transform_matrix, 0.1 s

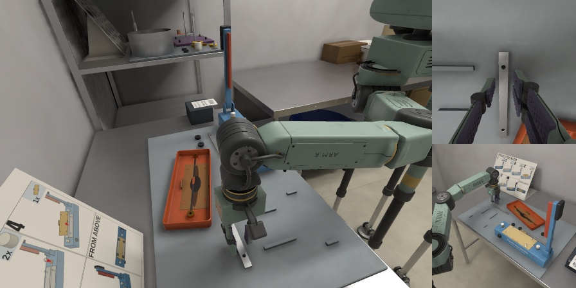R 718 395 846, 0 0 -100, 96 27 0, 28. Base. Camera 749 674 1281, 2 -84 -55, -100 2 -6
matrix: -0.269 0.963 0.003 0.718 0.963 0.269 0.000 0.395 0.000 0.003 -1.000 0.846; gripper: 0.028
base: 0.000 0.000 0.000

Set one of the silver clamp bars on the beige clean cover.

matrix: -0.269 0.963 0.003 0.719 0.963 0.269 0.000 0.394 -0.001 0.003 -1.000 0.838
